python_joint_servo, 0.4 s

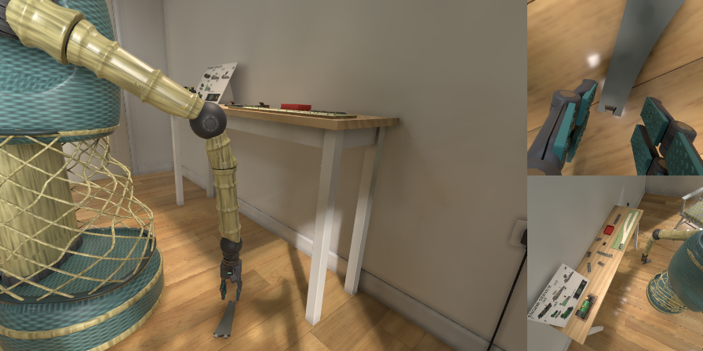R joints 64 -13 -2 59 -36 -6 146, 577 -58 75, 0 0 -100, -99 14 0, 46. Torso joints 490. Base. Camera 599 -931 855, 10 95 -29, 99 -10 4
arm.servo_j([1.110, -0.230, -0.041, 1.034, -0.627, -0.113, 2.556])
arm.gripper.move(0.046)
torso.move(0.490)
base.move(0.000, 0.000, 0.000)

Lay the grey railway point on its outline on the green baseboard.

arm.servo_j([1.001, -0.185, 0.004, 0.865, -0.626, -0.179, 2.488])
